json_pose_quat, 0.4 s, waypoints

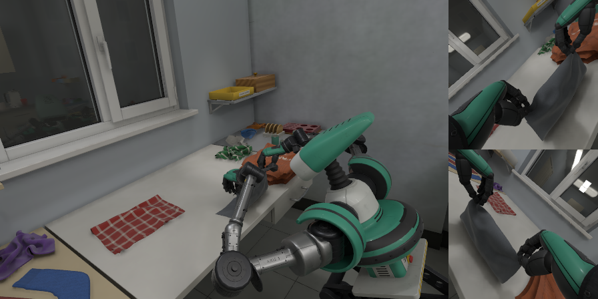R 537 -108 899, 30 16 -94, 83 44 34, 0, tips 17 48 121, 22 57 125, 5 55 125, -12 50 122, -28 52 109. L 538 110 901, 31 -15 -94, -84 42 -35, 0, tips 17 -46 122, 23 -58 126, 4 -51 124, -13 -50 121, -28 -52 109. Base. Camera -68 879 1442, 61 -72 -35, -78 -62 -9
{"right": {"position": [0.537, -0.108, 0.899], "rotation": [0.089, 0.508, 0.843, 0.150], "gripper": 0.000, "thumb": [0.017, 0.048, 0.121], "index": [0.022, 0.057, 0.125], "middle": [0.005, 0.055, 0.125], "ring": [-0.012, 0.050, 0.122], "little": [-0.028, 0.052, 0.109]}, "left": {"position": [0.538, 0.110, 0.901], "rotation": [0.097, -0.519, 0.837, -0.148], "gripper": 0.000, "thumb": [0.017, -0.046, 0.122], "index": [0.023, -0.058, 0.126], "middle": [0.004, -0.051, 0.124], "ring": [-0.013, -0.050, 0.121], "little": [-0.028, -0.052, 0.109]}, "base": [0.000, 0.000, 0.000]}

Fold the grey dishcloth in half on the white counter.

{"right": {"position": [0.548, -0.102, 0.873], "rotation": [0.074, 0.505, 0.851, 0.126], "thumb": [0.019, 0.065, 0.111], "index": [0.020, 0.040, 0.118], "middle": [0.004, 0.049, 0.121]}, "left": {"position": [0.541, 0.115, 0.875], "rotation": [0.088, -0.551, 0.821, -0.121], "thumb": [0.019, -0.068, 0.111], "index": [0.020, -0.040, 0.119], "middle": [0.004, -0.047, 0.121]}}
